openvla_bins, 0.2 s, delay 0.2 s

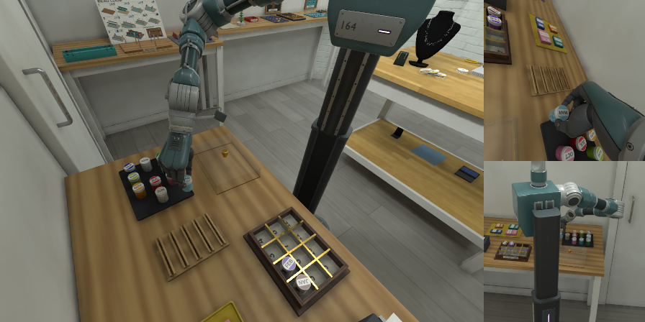R -160 52 640, -3 72 70, -18 68 -71, 16, tips 15 25 124, 15 67 125, 7 44 69, -9 40 61, -20 39 55. Base. Camera 586, 4 -72 -69

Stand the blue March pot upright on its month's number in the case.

163 145 111 128 128 128 2 128 128 128 128 128 128 128 128 127 129 129 127 128 129 127 128 128 128
